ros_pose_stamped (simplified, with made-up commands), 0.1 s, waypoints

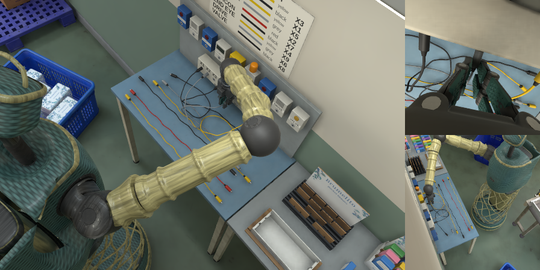R 803 -218 980, 3 -1 -100, -25 -97 1, 13. Base. Camera -39 -597 2272, 43 24 -87, 58 -81 6
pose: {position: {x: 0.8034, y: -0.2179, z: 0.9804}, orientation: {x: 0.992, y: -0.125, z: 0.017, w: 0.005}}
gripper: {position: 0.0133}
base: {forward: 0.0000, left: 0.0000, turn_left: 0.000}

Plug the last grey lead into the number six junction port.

pose: {position: {x: 0.8132, y: -0.2202, z: 0.9801}, orientation: {x: 0.993, y: -0.120, z: 0.020, w: 0.004}}
gripper: {position: 0.0004}
base: {forward: 0.0005, left: 0.0000, turn_left: -0.001}
